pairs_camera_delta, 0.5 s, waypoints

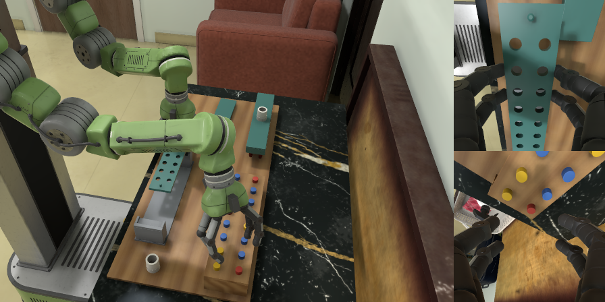R 15 200 861, 18 92 35, 87 -32 38, 70, tips 18 -43 146, 18 43 147, -18 43 147, -18 -43 147. L -137 -34 1174, -3 72 69, 98 15 -12, 52, tips 18 34 146, 18 -34 146, -18 -34 146, -18 34 146. Base. Camera 1597, 4 -73 -69

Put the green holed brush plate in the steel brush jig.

R: position x=+0 y=+1 z=+0 thumb thumb_x=+0 thumb_y=+0 thumb_z=+1 index index_x=+0 index_y=+0 index_z=+0 middle middle_x=+0 middle_y=+0 middle_z=+0 ring ring_x=+0 ring_y=+0 ring_z=+0 | L: position x=-16 y=+69 z=-59 rotation rx=-0.9 ry=-0.3 rz=+0.2 grip=-15 thumb thumb_x=+0 thumb_y=-21 thumb_z=-6 index index_x=+0 index_y=+30 index_z=-10 middle middle_x=+0 middle_y=+30 middle_z=-10 ring ring_x=+0 ring_y=-30 ring_z=-10 | base forward=+0 left=+0 turn_left=+0.0
